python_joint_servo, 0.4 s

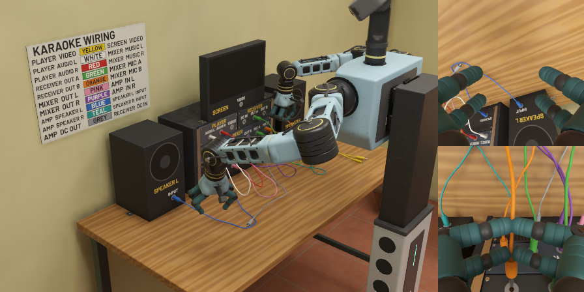R joints 79 42 -89 95 79 -83 -36, 505 -170 207, 5 0 -100, 1 100 0, 0, tips 19 -4 107, 19 6 107, -19 8 107, -19 -8 107. L joints 85 123 -106 120 93 -56 -127, 290 486 192, 26 -16 -95, 50 87 0, 57, tips 19 36 119, 19 -37 119, -19 -37 119, -19 37 119. Torso joints 814. Base. Camera -654 1480 1015, 61 -67 -41, -74 -67 -1
right.servo_j([1.386, 0.727, -1.558, 1.655, 1.380, -1.444, -0.623])
right.gripper.move(0.000)
right.move_thumb(0.019, -0.004, 0.107)
right.move_index(0.019, 0.006, 0.107)
right.move_middle(-0.019, 0.008, 0.107)
right.move_ring(-0.019, -0.008, 0.107)
left.servo_j([1.481, 2.139, -1.850, 2.092, 1.628, -0.985, -2.214])
left.gripper.move(0.057)
left.move_thumb(0.019, 0.036, 0.119)
left.move_index(0.019, -0.037, 0.119)
left.move_middle(-0.019, -0.037, 0.119)
left.move_ring(-0.019, 0.037, 0.119)
torso.move(0.814)
base.move(0.000, 0.000, 0.000)

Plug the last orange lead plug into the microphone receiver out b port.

right.servo_j([1.385, 0.706, -1.553, 1.605, 1.381, -1.435, -0.661])
right.move_thumb(0.019, 0.003, 0.101)
right.move_index(0.019, -0.005, 0.097)
right.move_middle(-0.019, -0.005, 0.097)
right.move_ring(-0.019, 0.005, 0.097)
left.move_thumb(0.019, 0.037, 0.119)
